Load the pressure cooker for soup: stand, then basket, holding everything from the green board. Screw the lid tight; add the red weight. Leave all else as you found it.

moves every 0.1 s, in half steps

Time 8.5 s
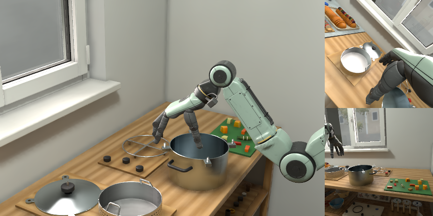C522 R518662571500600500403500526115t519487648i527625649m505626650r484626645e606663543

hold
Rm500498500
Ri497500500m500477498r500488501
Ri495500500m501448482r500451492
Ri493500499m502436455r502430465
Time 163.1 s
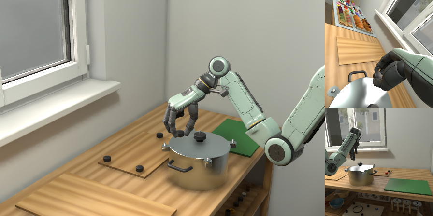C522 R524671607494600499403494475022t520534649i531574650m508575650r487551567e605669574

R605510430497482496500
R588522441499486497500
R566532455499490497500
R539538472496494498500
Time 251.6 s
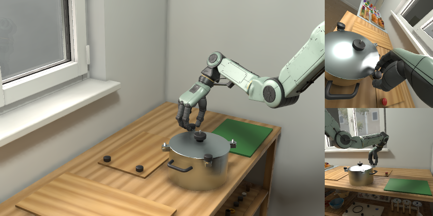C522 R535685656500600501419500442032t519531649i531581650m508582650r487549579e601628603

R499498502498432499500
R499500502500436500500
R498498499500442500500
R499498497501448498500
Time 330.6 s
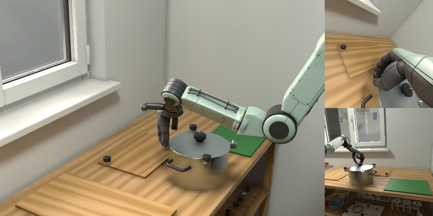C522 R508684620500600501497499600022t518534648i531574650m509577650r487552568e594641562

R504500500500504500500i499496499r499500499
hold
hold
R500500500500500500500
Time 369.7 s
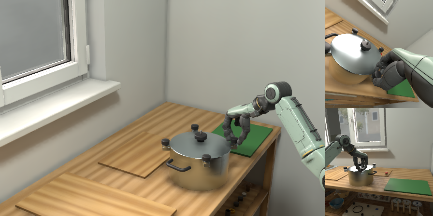C522 R573684626494599508437490577021t518535649i531575650m508576649r487549572e639675540

R501500498495562511500r500501497
R499500497495564511500
R499498497496562512500r500501497
R499498497498562513500
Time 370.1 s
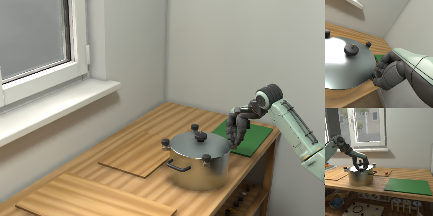C522 R573684626489599508480490597021t518536649i531576650m508576649r487550569e641675540

R499500497501566512500
R497498496502570510500r499501499
R497498496502572510500
R496498498503574508500
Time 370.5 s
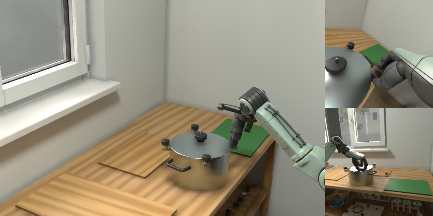C522 R573685626487598515532489594021t519536649i531576651m508575649r486551567e637676546

R496498498502560505500
R496498498502532501500
hold
hold
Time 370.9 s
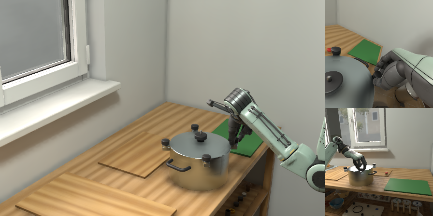C522 R573685626490597520557489581021t519536649i531576651m508575649r486551567e630676551

R498498499498496499500t503508498i499493498m500496499
R497498501498494499500t501503500i499497500m500499500
R498498499500490500500t500499500i500501500m500501500
R498498499500484500500
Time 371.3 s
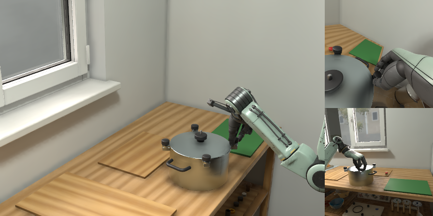C522 R573684626490598519553489584023t519535649i531577651m508576650r486551567e630676550

R499500502499464497500t500499500m500501500
R501500503498446495500i500500499m500501500
R502498501498436495500t500497500i500503500m500502500
R502498501497432492500t500496500i500504500m500504500
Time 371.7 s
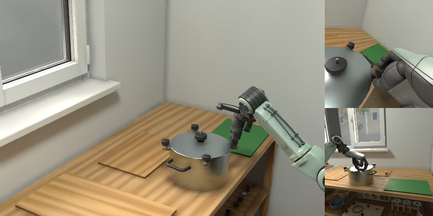C522 R573684626487598513519490598026t519533649i532578650m508578650r486551567e638676545

R499500502501432489500t500497499m500504499
R499500502503434490500t500499500i500502500r500499501
R500500500503438490500m500501500r500498506
R500500500505438489500
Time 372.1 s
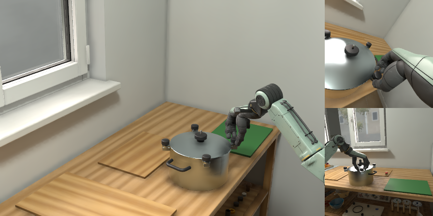C522 R573684626491599508468490594032t518530649i532582651m508582649r486550569e641675540

R500502500505438489500t501500500i499500500r501499507
R500502500507438490500r501499506
R500500500509436491500r501499506
R500500500509436491500
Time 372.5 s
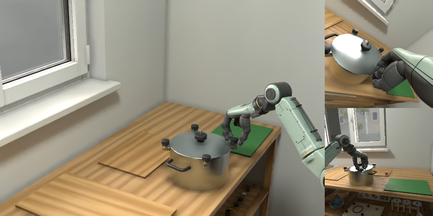C522 R573684626494599510427489568032t519530649i531582651m508582649r487548578e638676540

R501500498511434492500r500500502
R503500499513432493500
R503500499510430494500
R502500501508430497500
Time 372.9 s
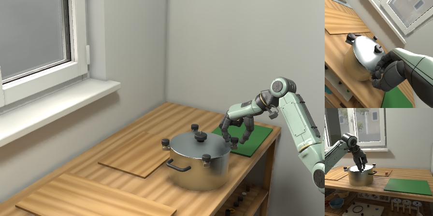C522 R573684626493598516403490522032t519530649i531582651m508582649r487548580e634676548

R502502501507430499500
R504502502507428499500
R504500502504436500500
R502500501500464500500
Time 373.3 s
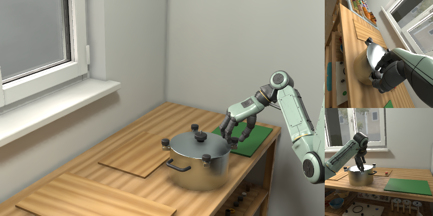C522 R573684626484597516405489470032t519530649i531582651m508582649r487548580e630675561

hold
hold
hold
hold
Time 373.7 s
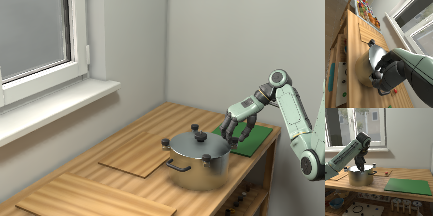C522 R573684626483598515407489466032t519530649i531582651m508582649r487548580e629675563

R499500502500504500500t500502500i500496499m500498500
R499500502500506500500t500505500i500493499m500496500
R498500499500508500500
R499500497500510500500t500504500i500496500m500496500
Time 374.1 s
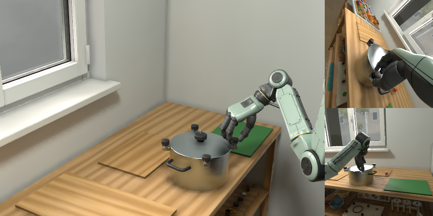C522 R573684627484598515405489469025t519534649i531577650m508578649r487548580e630675562

R501500498498518499500t500499500i500501500m500496500
R500500500496530498500i500502500m500496500
R498500499496550500500t501504499i500498499m500500499
R498500499494568499500t502509498i499495499m500499499r500500497
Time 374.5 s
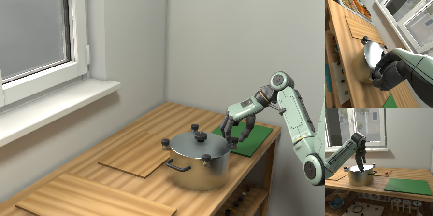C522 R573684627489598516401490494025t519533649i531578650m508576650r487548580e631676555

R499500497490574502500t502512497i499493498m500497498r500500496
R498500499489574504500i499495499m500495499
R497498501490572506500r500500496
R498498499490568506500t503509498
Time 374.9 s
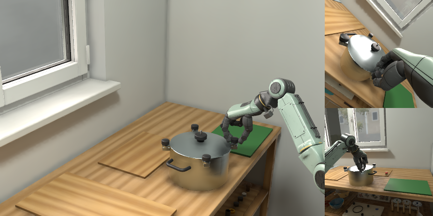C522 R573685626495599512413490548022t518535648i531576650m508576649r487549575e636676544

R500498500491564509500r500500497
R500500500493562510500m500496498r500501497
R500500500493564510500
R500500500495564511500i499495499r500501497
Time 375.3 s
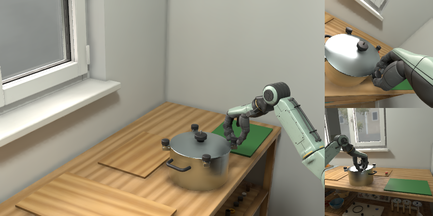C522 R573684626493599508446490584022t518535648i531576650m508576649r487549571e640675540

R500500500496562512500
R499500497496562512500r500501497
R499500497496562512500
R499500497499564511500
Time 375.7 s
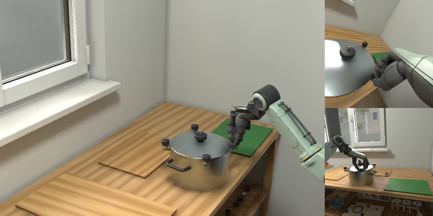C522 R573684626488599509492490599022t518535648i531576650m508576649r487550568e641675541

R499500497502568510500i499494498r499501499
R496500498503572508500
R496500498501574507500
R496498498502562505500
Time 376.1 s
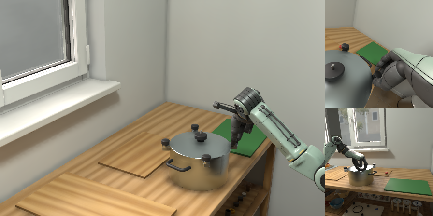C522 R573685626488598518545489589022t518535648i531576650m508576649r486551567e633676549

R496498498502532501500
hold
hold
R500498500497496501500t503507499i499495499m500497500
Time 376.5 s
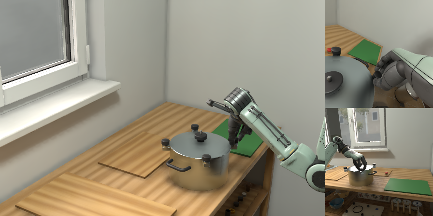C522 R573684626490597520557489581022t518535648i531576650m508576649r486551567e629676551

R500498500498494499500t501503500i500498500m500499500
R500498500500490500500t499500500i500501500m500501500
R500500500500484500500t499500500
R502500501499466497500t500499500m500501500
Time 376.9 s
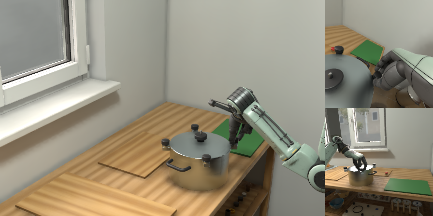C522 R573684626489598518550490586025t518534649i531578650m508578649r486551567e631676550

R502500501498446495500i500501500m500501500
R502500501497434492500t500498500i500502500m500503500
R502500501500432491500t500498499
R501500503500432491500i500502500r500499501
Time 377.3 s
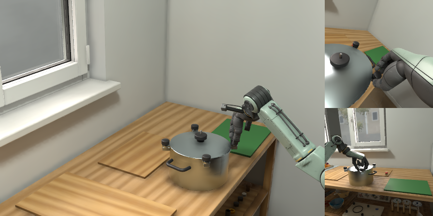C522 R573684626488599511506490599029t518532649i531580650m508580649r486551567e640676543

R499500502501434489500t501499500i500502500r500498506
R500500500504438488500
R500500500505438489500r501499507
R500500500505438491500r501499507
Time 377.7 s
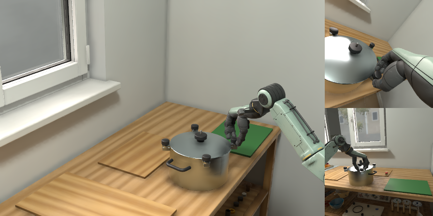C522 R573684626492599508457490590031t519531648i531582650m508581649r486549574e641675539

R500500500507438490500
R500500500509436491500m500501501
R500500500509434491500r500500501
R502500501511434492500r500500501
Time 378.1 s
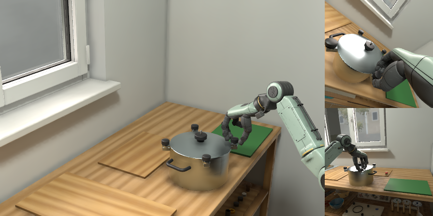C522 R573684626495599511419489558032t519531649i531582650m508582650r487548579e637676542

R502500501512432495500
R503502499509430496500
R503502499509430496500
R502500501510430498500
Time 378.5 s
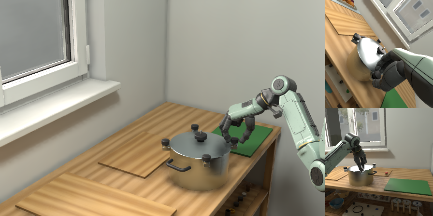C522 R573684626491598517401490508032t519531649i531582650m508582650r487548580e633676550

R502500501507428499500
R504500502504438500500
R502500501500466500500
R500500500498490499500
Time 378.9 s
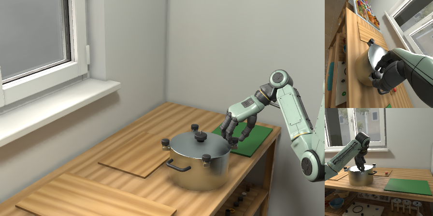C522 R573684627483597516406489466032t519531649i531582650m508582650r487548580e629675562

hold
hold
R500502500498504499500t500502500i500496500m500497500
R500502500498506499500t500505500i500493500m500494500
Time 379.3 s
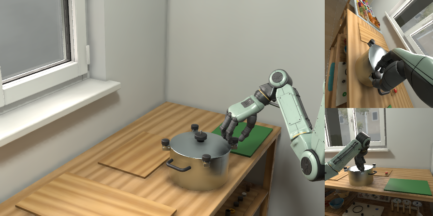C522 R573684626484598515406490467031t519531649i531581650m508581650r487548580e629675562

R498500499500508500500
R498500499500510500500t500504500i500493499m500498499
R500500500498518499500t501502499i500497499m500498499
R500500500498530499500t501506499i499497499m500497499r500500498
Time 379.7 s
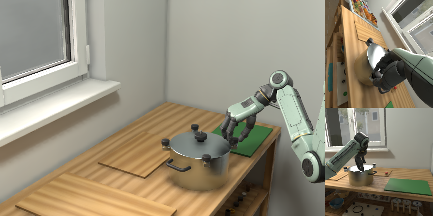C522 R573684626486598516404490476024t519534649i531575650m508578650r487548580e630675560

R498500499496550500500t502508498i499496499m500495499r500500496
R498500499493568501500t501506499m500496499
R498500499490574502500t501507499r500500496
R498500499489574504500t501507498i499495498r500500497
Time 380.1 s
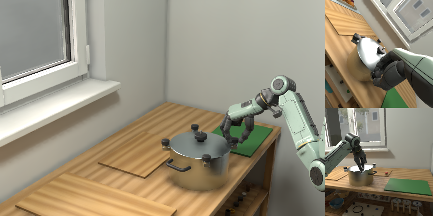C522 R573684626493599515403490522022t519535649i531575650m508577650r487548575e633676548

R500500500489570504500t502509498m499496498r500500497
R500500500490568506500r500500497
R500500500491566509500m500495498r500501497
R502500501493562510500r500501497
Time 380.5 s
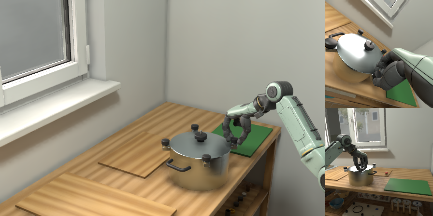C522 R573685626495599509428490569022t519536648i531576650m508577649r487549571e638676541

R502500501493562510500r500501497
R500500500495562511500
R501500498496562512500i499494498r499501498
R501498498496562512500
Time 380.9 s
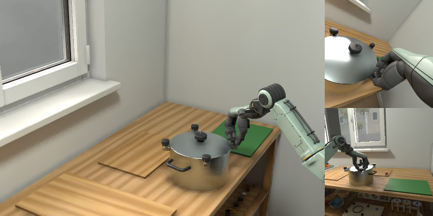C522 R573685626491599508468489594022t519536648i531576650m508577649r487550568e641675540

R501500498496562512500
R501500498499564511500
R501498498502568510500
R499500497502572510500
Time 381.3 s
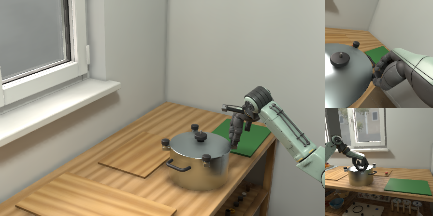C522 R573685626487598513518489598022t519536648i532576650m508577649r486551568e639676545

R499498497503574508500
R499498497502560505500
R498498499501530503500i498493498m500497499r500501500
R500498500500508500500
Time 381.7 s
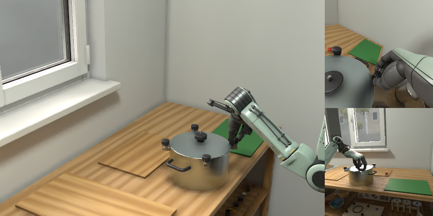C522 R573685626490598520557490582022t519536648i531576650m508577649r486551568e630676551

hold
hold
R500498500500496500500t501505499i499496499m500498500
R501498498500494500500t500501500i500499500m500499500
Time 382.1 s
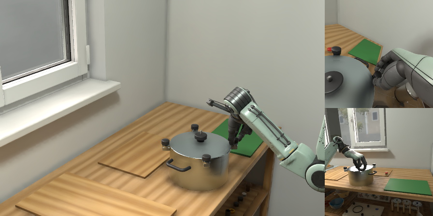C522 R573685626490598519556490582022t519536649i531576650m508577649r486551568e629676551

R501498498500490500500t500499500i500501500m500501500
R500500500501484498500
R502500501499466497500t500499500i500501500m500501500
R502498501497446496500t500499500m500501500
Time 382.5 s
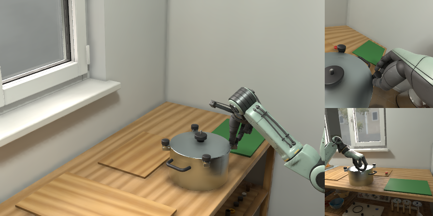C522 R573684626488598517543490590025t520534649i531578650m508578649r486551568e633676549

R502500501499434493500t499497500i500503500m500504500
R501500503500430491500
R501500503500432491500r500499501
R499498502501436489500t500499500m500499500r500498506
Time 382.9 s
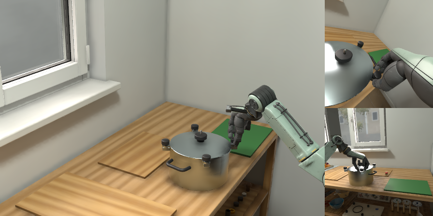C522 R573684626488599509493490599031t519531649i531581650m508582649r486551568e641675542

R500500500504436488500m500499500
R500500500505438489500r500499507
R500500500505440489500r501499506
R500500500507438490500r501499505
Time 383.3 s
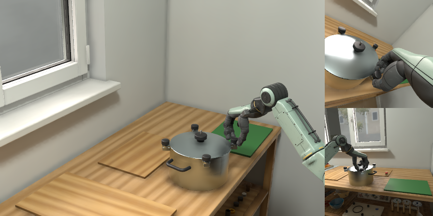C522 R573684626494599508447490584031t519531649i531581650m508581649r486549576e640675539

R500500500509436491500r500499503
R500500500509434491500r500500502
R500500500508434493500
R500500500510432494500
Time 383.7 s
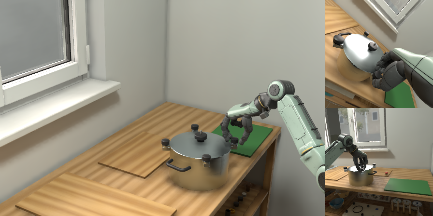C522 R573684626495599512412490547031t519531649i531581650m508581649r487548580e636676543

R503502499511430496500
R503500499510430498500
R502500501510430498500
R504500502507430499500
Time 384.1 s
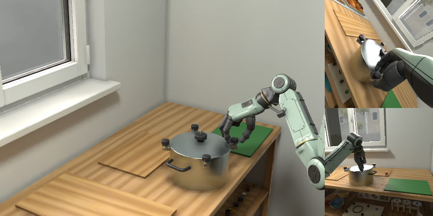C522 R573684626489598517401489494031t519531649i531581650m508581649r487548580e632676554

R504500502504438500500
R501500503500464500500
hold
hold
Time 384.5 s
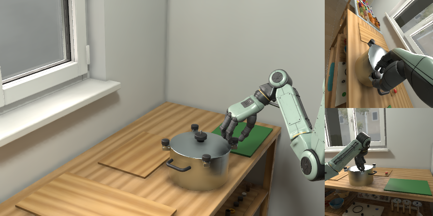C522 R573684627483597515407489465031t519531649i531581650m508581649r487548580e629675563

hold
hold
R500502500500504500500t500503500i500496500m500498501
R500502500500506500500t500505500i500493500m500496501
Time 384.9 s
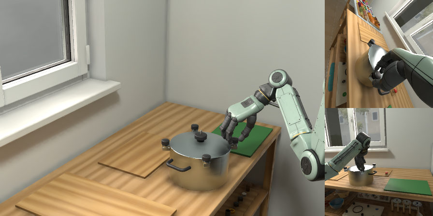C522 R573684627484597515406489467030t519531649i531580650m508581650r487548580e629675562

R501500498500508500500t500505500i500493499m500495500
R501498498500510500500t500505500i499493500m500494500
R500500500498518499500t501502499i499497499m500498499
R498500499496530498500t501506498i499496498m500497498r500500498
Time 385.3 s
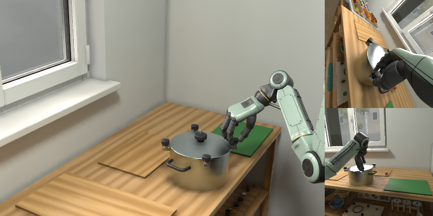C522 R573684626485598516404490476023t519534649i531575651m509577651r487548580e630675559

R498500499494550499500t502510497i499494497m499495497r500500496
R498500499493568501500t502511497i499494498
R498498499493574501500r500500496
R500498500490574502500t502510498r500500497
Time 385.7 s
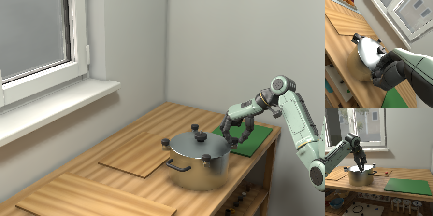C522 R573685626493599515403490522022t518535648i531575650m508577649r487549575e633676548

R499498502490572506500r500500497
R499498502489568508500r500501497
R500498500491564509500
R502498501493562510500r500501497
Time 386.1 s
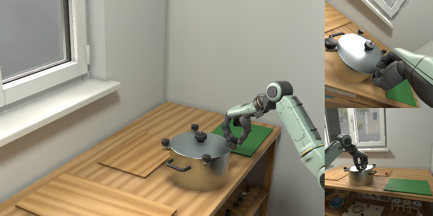C522 R573685626495599509428490568022t518535648i531575650m508577649r487549572e638676541

R502498501493562510500
R503500499495562511500i499493498r500501497
R503498499496562512500
R501498498498564513500
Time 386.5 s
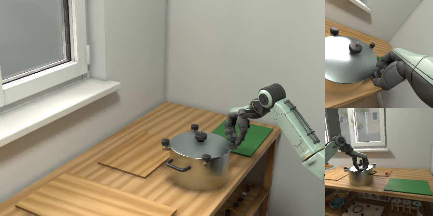C522 R573685626491599508468490594022t519535648i532576650m508577649r487550568e641675540

R501500498498564513500m500496499r499501499
R501500498499564511500
R501498498502568510500
R499498497502572510500
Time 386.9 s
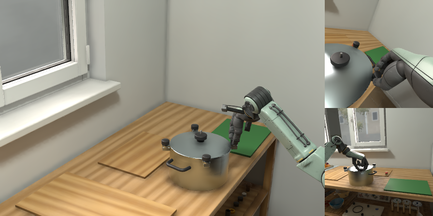C522 R573685626487598513518489598022t519535648i532576650m508577649r486551567e639676545

R499498497503574508500
R499498497502560505500
R498498499501530503500
R500498500500508500500
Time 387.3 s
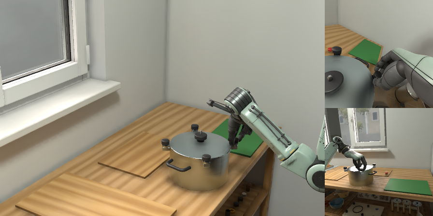C522 R573685626490597520557489581022t519536648i532576650m508577649r486551567e630676551

hold
hold
R500498500500496500500t501505499i499496499m500498500
R501498498500494500500t500501500i500499500m500499500
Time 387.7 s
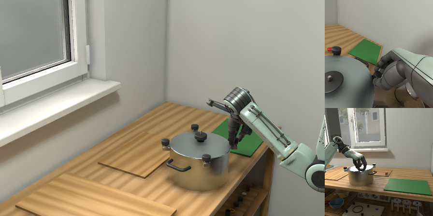C522 R573685626490598519556489582022t519535648i532576650m508577649r486551567e629676551

R503498499500490500500t500499500i500501500m500501500
R502498501500484500500
R502500501499466497500t500499500i500501500m500501500
R502500501498446495500i500501500m500502500
